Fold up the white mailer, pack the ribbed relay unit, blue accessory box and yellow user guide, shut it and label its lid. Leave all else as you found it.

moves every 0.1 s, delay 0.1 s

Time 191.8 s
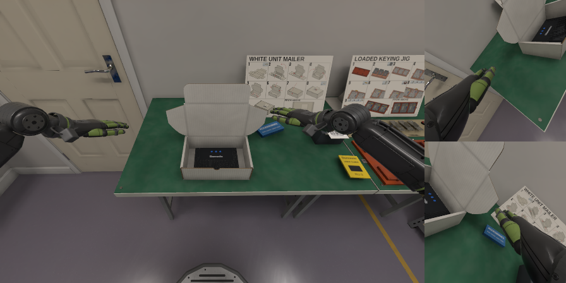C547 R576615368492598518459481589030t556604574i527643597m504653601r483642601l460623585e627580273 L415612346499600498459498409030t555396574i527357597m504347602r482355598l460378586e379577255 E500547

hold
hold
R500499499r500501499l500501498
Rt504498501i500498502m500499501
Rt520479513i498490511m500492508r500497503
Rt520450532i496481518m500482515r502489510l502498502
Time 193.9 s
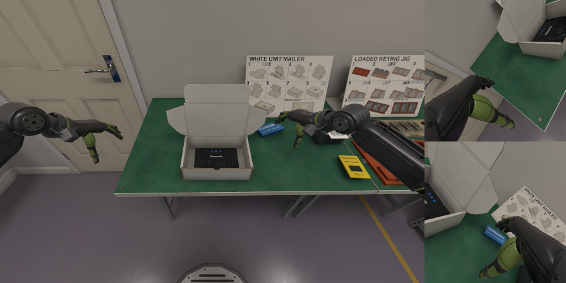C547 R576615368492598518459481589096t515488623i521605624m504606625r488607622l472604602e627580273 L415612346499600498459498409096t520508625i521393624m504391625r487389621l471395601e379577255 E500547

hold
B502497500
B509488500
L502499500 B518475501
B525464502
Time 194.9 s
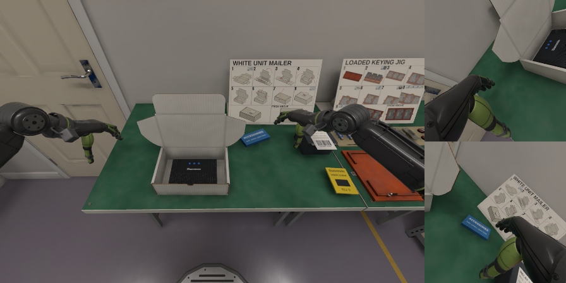C548 R575616367491598517459481589096t515488623i521606624m504606625r488607622l472604602e624580270 L414611345498600498459497409096t515512623i521394624m504393625r487393621l472397603e375577253 E500547

hold
hold
hold
hold
hold
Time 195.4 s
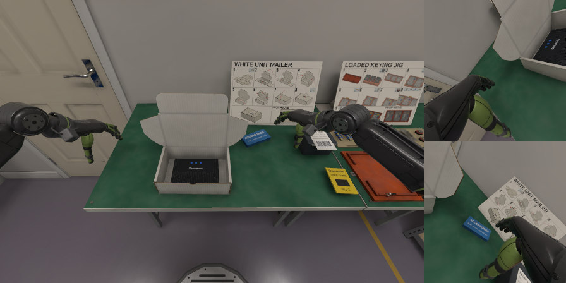C547 R576615369492598517459481589096t515488623i521606624m504606625r488607622l472604602e627580273 L415612346499600498459498409096t515512623i521394624m504393625r487393621l472397603e379577256 E500547

hold
hold
hold
hold
hold
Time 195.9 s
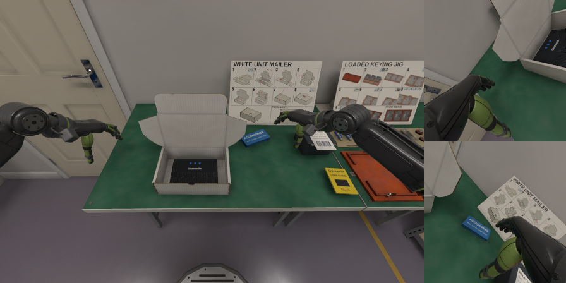C547 R576615368492598518459481589096t515488623i521606624m504606625r488607622l472604602e627580273 L415612346499600498459498409096t515512623i521394624m504393625r487393621l472397603e379577255 E500547

hold
hold
hold
hold
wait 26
R486512514498500499500t500507502i500493502m500495500r500495500l500497502
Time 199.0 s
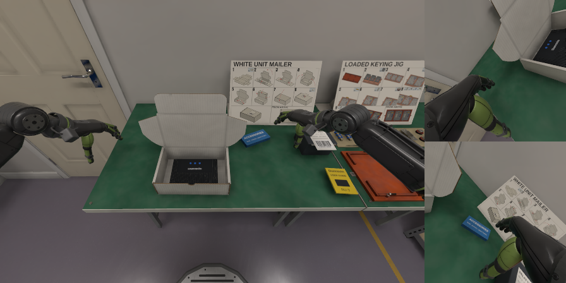C547 R576616369492598517460481589096t515488623i521605624m504606625r488606622l472604602e627580273 L415612346499600498459498409096t515512623i521394624m504393625r487393621l472397603e379577255 E500547

R471525529496500498500
R464531536495500498500i500494501m500495500r500495500
R464530536495500497500t500504501m500499500r500496500l500497502
R464530534496499497500t500508501i500497500m500499500
R467527531497499497500t500502500i500499500m500499500
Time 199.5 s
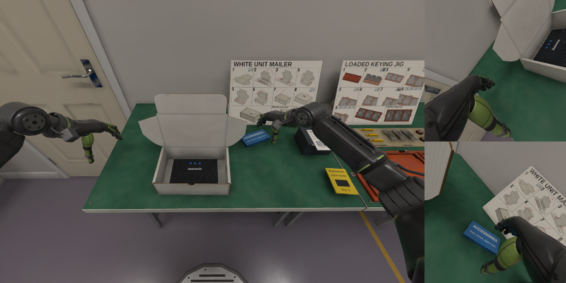C547 R557633387496600507458492590085t515499625i521597625m504601625r488599622l472599605e606588292 L415612345499600498459498409096t515512623i521394624m504393625r487393621l472397603e379577255 E500547

R480516519498500498500t500498499i500501500m500497500
R493505506t500496499
hold
hold
hold
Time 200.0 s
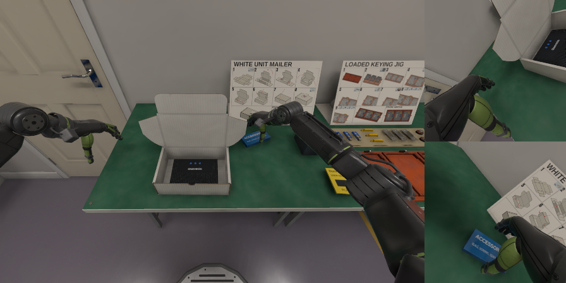C547 R554636390497600506458493590087t515496624i521598625m504598625r488599622l472599605e598589297 L415612345499600498459498409096t515512623i521394624m504393625r487393621l472397603e379577255 E500547

hold
R502499500
hold
hold
hold
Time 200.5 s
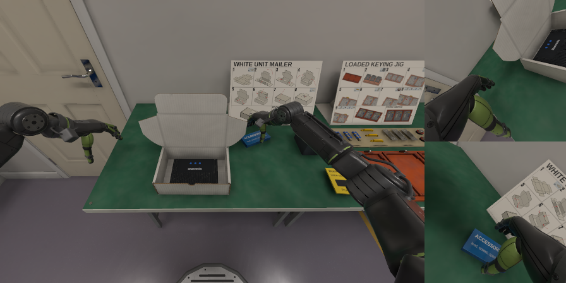C547 R554636391497600506458493590087t515496624i521598625m504598625r488599622l472599605e599589297 L415612346499600498459498409096t515512623i521394624m504393625r487393621l472397603e379577255 E500547

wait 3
R501501499t500502500i500498500m500498500r500499500l500501500
R501509498t500504500m500499500r500497500l500497502
R501518498t500509501i500496501m500497500r500494500l500494503
R501517499t500510500i500490500m500489500r500490500l500492503
R500510499t500511500i500489500m500488500r500488500l501491503
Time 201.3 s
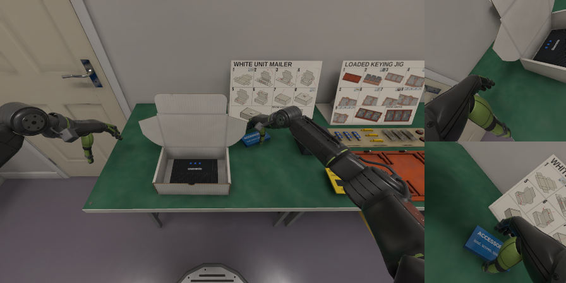C547 R554642390497600506458493590074t515504625i521592626m504593625r488592622l472593608e597591297 L415612346499600498459498409096t515512623i521394624m504393625r487393621l472397603e379577255 E500547

R500504499t500510499i500491499m500488500r500488500l501488502
R501501499t500510500i500489500m500488500r500489500l500488501
Rt500503500i500498500m500499500r500496500l500495500
Rt500509500i500497500m500500499r500499500
Rt500517498i500495499m500499499r500499500
R501500499t500518498i500493500m500497500
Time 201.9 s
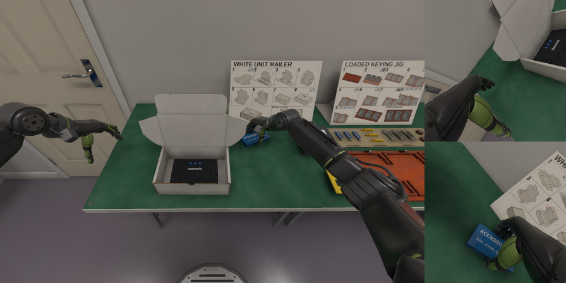C547 R554643390497600506458493590056t516512625i521583625m504583625r488582622l473581610e597592297 L415612346499600498459498409096t515512623i521394624m504393625r487393621l472397603e379577255 E500547

Rt500518498i500490500m500494500l500498500
Ri500490499m500493499
Ri500490499
Rm500494499
Rr500497499
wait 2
R501489496
R502478490500498500500
